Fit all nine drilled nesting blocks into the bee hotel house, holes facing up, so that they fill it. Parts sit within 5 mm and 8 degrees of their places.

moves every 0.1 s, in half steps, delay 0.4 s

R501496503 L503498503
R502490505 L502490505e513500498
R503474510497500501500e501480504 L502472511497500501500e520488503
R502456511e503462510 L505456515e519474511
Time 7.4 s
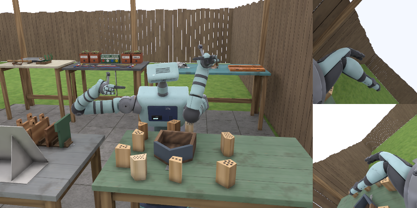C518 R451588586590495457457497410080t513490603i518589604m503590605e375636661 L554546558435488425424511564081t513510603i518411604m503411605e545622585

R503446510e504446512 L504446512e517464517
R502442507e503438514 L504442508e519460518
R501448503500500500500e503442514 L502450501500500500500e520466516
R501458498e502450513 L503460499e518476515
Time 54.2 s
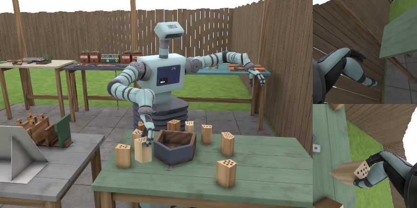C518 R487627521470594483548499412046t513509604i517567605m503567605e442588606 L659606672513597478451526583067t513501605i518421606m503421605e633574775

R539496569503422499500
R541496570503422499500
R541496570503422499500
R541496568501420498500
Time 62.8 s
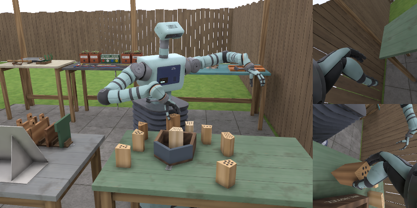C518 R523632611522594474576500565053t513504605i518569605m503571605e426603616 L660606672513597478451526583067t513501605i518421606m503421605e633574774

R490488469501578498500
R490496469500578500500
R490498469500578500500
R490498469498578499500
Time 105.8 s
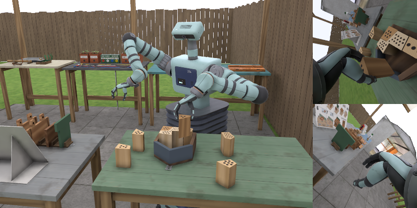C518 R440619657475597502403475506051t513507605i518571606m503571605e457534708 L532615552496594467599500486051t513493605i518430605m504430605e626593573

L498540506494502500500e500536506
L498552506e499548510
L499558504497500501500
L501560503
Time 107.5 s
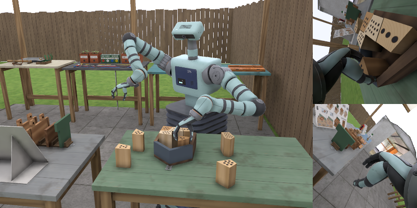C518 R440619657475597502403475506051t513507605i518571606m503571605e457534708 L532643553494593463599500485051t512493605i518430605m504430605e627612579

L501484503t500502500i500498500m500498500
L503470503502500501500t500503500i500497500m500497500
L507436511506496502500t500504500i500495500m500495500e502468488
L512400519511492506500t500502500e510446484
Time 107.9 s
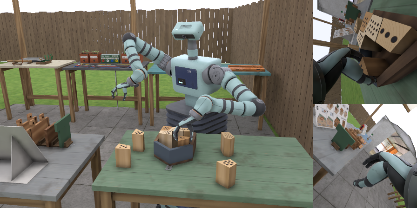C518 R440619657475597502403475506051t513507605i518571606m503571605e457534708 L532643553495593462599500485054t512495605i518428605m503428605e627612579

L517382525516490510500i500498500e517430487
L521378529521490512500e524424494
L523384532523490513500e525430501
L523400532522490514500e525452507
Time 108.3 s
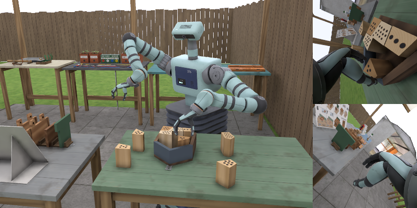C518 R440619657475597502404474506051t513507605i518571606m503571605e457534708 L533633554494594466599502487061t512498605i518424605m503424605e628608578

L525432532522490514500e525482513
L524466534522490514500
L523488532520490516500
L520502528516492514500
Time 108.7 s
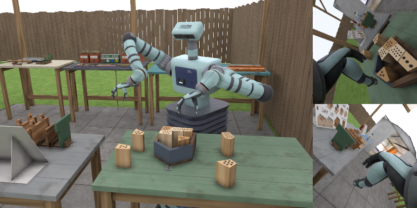C518 R440619657475597502404474506051t513507605i518571606m503571605e457534708 L537608560487597480599512496063t512498605i518423605m503423605e633592576

L514504520512494508500
L509500512507498505500
L504498508
hold
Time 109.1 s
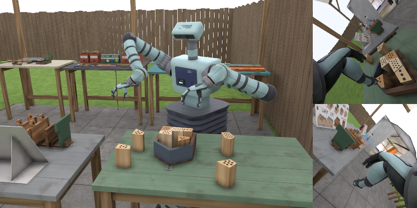C518 R440619657475597502403475506051t513507605i518571606m503571605e457534708 L542602567477597493597523506063t512498605i518423605m503423605e639593580

hold
R501480503
R501464503
R501460504
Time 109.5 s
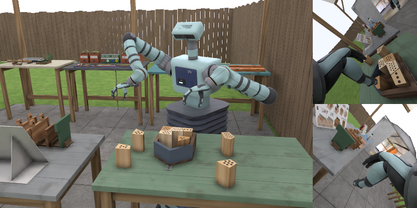C518 R440619657475597502403475506051t513507605i518571606m503571605e456534708 L543603569474596497596526509063t512498605i518423605m503423605e641598583

R501462504
R501476504
R499492502
hold
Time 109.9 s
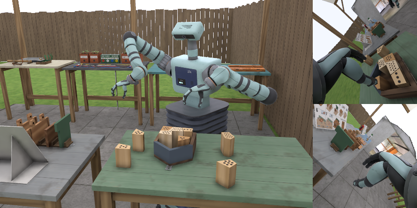C518 R440615657475597502403475506051t513507605i518571606m503571605e457532710 L543603569474597497596526509063t512498605i518423605m503423605e642598583

hold
hold
hold
R500498506
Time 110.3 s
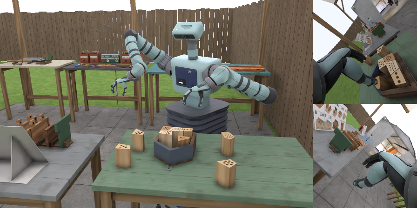C518 R440611657475597502403475506051t513507605i518571606m503571605e459530713 L543603569474597497596526509063t512498605i518423605m503423605e641598583

hold
hold
hold
B499502504
B496507516
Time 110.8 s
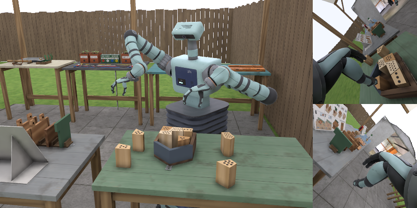C518 R440611658475597502404474506051t513507605i518571606m503571605e458530713 L543603569474597497596526509063t512498605i518423605m503423605e641598583

B491513532
B487519548
B484524559
B482526564
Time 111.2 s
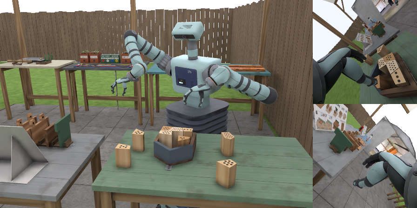C518 R441611656475597501403475505051t513507605i518571606m503571605e459530712 L545603569474597497596526510063t512498605i518423605m503423605e642598583

B482526564
B484523559
B486520550
B490515536
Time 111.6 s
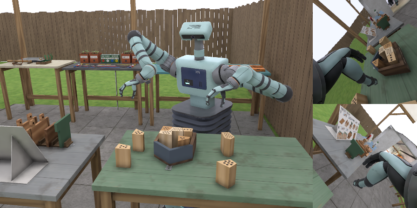C518 R459611635475597497404475490051t513507605i518571606m503571605e467530696 L576603565475597493593526524063t512498605i518423605m503423605e666598593

B495508520
hold
hold
hold
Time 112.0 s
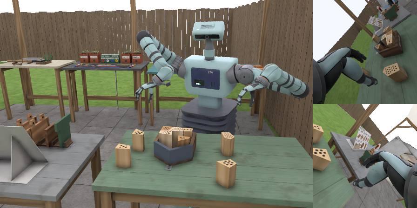C518 R483611615475597493407474474051t513507605i518571606m503571605e480530675 L610603566476596489588526540063t512498605i518423605m503423605e695598609

hold
hold
hold
hold
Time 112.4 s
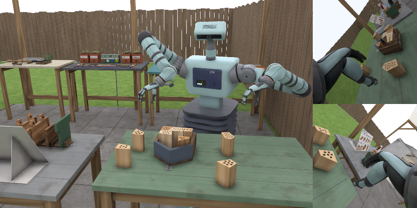C518 R485611613476597493407475472051t513507605i518571606m503571605e483530671 L613603566477597488587526542063t512498605i518423605m503423605e700598613

hold
hold
hold
R501502503 L501502503e502494501
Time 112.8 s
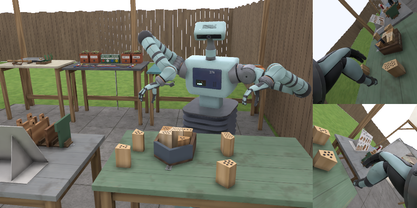C518 R486611613475597493408474472051t513507605i518571606m503571605e484530671 L614603566476596488587526542063t512498605i518423605m503423605e701598613

R501518503e507510492 L501518503e509492505
R497536501e511520487 L499534502e509502503
R498546499501500498500e512530485 L498546499503500499500e506518502
R498550499e511532483 L496550499e502532501
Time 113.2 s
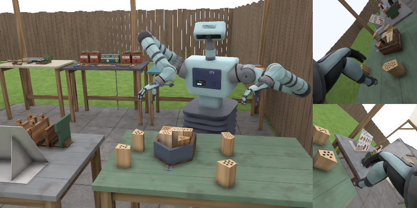C518 R486611613476597493407475472051t513507605i518571606m503571605e484530671 L613603566477597488587526542063t512498605i518423605m503423605e700598613

R499544502e512528483 L497542501e502536501
R501534504e515522488 L500534506e501536503
R502524507499500502500e517518493 L501526509497500501500e502534501
R502510507e520510503 L502512507e499530497
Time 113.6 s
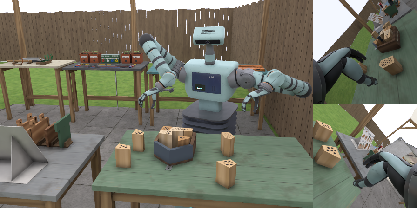C518 R486621612476597493407475472051t513507605i518571606m503571605e485534668 L613612566477597490587525542063t512498605i518423605m503423605e702599615

Re519498505 Le499512497
R499494504 L499494504
hold
L501498504
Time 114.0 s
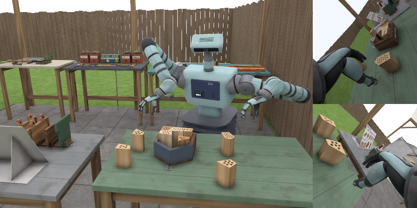C518 R486629613476597493407475472051t513507605i518571606m503571605e488539666 L613620566477597489587526542063t512498605i518423605m503423605e703607615

hold
R497498497500502500500t500495500i500506500m500505500
R494496487499506497500t500489500i500511500m500511500e493510491
R489492466501514492500t500488500i500512500m500512500e483522483
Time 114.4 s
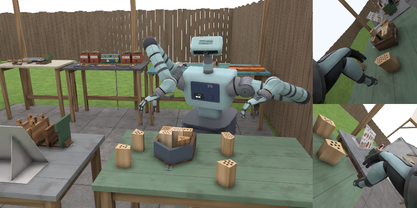C518 R486628613476597493407475472051t513507605i518571606m503571605e491538667 L613620566477597489587526542063t512498605i518423605m503423605e703609615

R480486438503526486500e491530465
R471488415502536484500e507536445
R469496404500540481500e514544433
R469512402499542480500
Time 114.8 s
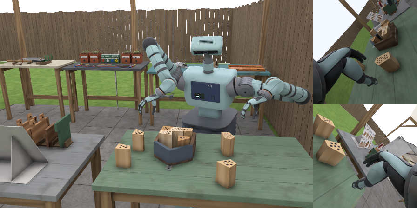C518 R485628610477597494406476475065t513500605i518579606m503578606e491539667 L613620566477597489587526542063t512498605i518423605m503423605e703609615

R470538406496540482500
R474552425497532486500
R483546453497520490500
R491528478495510496500
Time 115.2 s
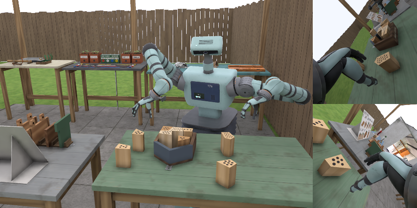C518 R479627591490599501401490502077t513495605i518584606m503584605e491547656 L613620566477597489587526542063t512498605i518423605m503423605e703609615

R498510495
hold
hold
hold
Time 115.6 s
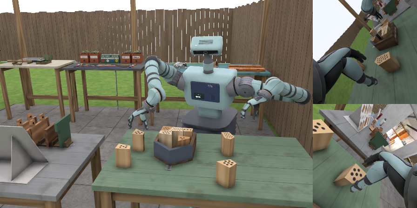C518 R475636577500600501403499523077t513495605i518584606m503584605e494563641 L613620566477597489587526542063t512498605i518423605m503423605e703609615

hold
R499506504501500498500t500501500i500499500m500498500
R499514504t500504500i500496500m500495500
R499524502
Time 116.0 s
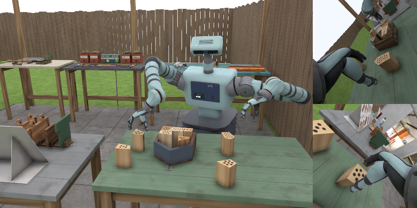C518 R475638576500600500403500524077t513495605i518584606m503584605e495564640 L613620566477597489587526542063t512498605i518423605m503423605e703609615

R499532502t500503500i500497500m500495500
R499528504t500503500i500497500
R499518504t500503500i500497500
R501508504i500499500
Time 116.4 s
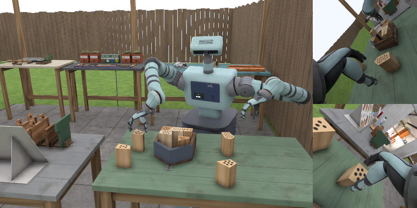C518 R475639576500600500403500524073t513496605i518582606m503582605e494565639 L613620566477597489587526542063t512498605i518423605m503423605e703609615

Rt500499500
Rt500501500i500499500m500499500
Rt500506500i500496500m500497500
Rt500500499i500500499m500498500
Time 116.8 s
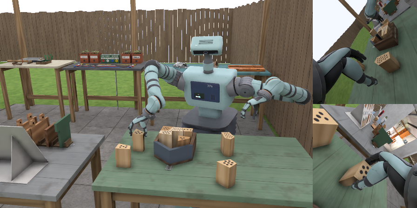C518 R475646576500600500403500524064t513501605i518578606m503577605e494569638 L613620566477597489587526542063t512498605i518423605m503423605e703609615

Rt500502500i500497500m500495500
Rt500503500i500496500m500495500
Ri500495500m500495500
Rt500499500i500496500m500501500
Rt500501500i500499500m500499500
